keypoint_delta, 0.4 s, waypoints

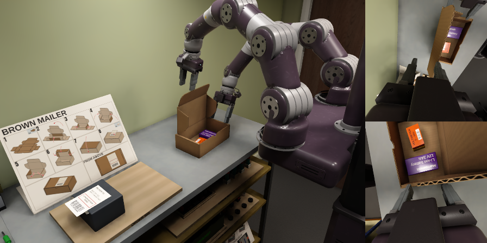R 160 603 1203, -28 91 -31, -74 0 67, 73. L 10 402 1127, -14 98 13, 74 19 -65, 46. Base. Camera 682, -1 46 89, 100 3 0

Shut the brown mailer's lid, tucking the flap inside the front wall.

R499507499502502502502502502 L502519499506499492506505492 B500500500
